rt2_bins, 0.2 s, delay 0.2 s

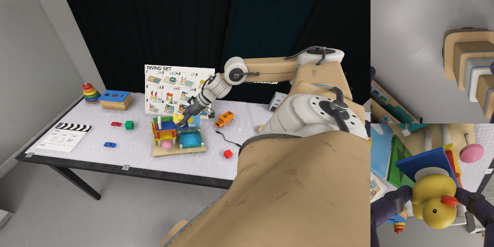R 390 -409 928, 52 29 -80, -40 91 7, 43, tips 0 -30 146, 0 30 147. L 404 355 1135, 0 0 -100, 0 -100 0, 126, tips 0 75 146, 0 -74 147. Base. Head -50 45. Camera 73 -64 1374, 45 -54 -71, -77 -64 0

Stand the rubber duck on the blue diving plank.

0 128 128 128 128 128 128 174 128 127 128 128 129 128 128 128 128 128 128 128 0 128 128 128 128 128 128 128 128 128 128 128
